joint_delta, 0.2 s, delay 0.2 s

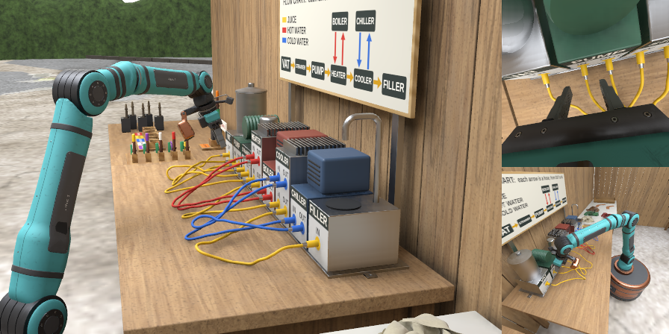R joints -43 19 79 -16 69 -129, 715 527 125, 34 -3 -94, -7 -100 0, 52. Base. Camera 181 -1419 536, 31 92 -24, 95 -32 -1

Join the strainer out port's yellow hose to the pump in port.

R477451501526575502558 B500500500
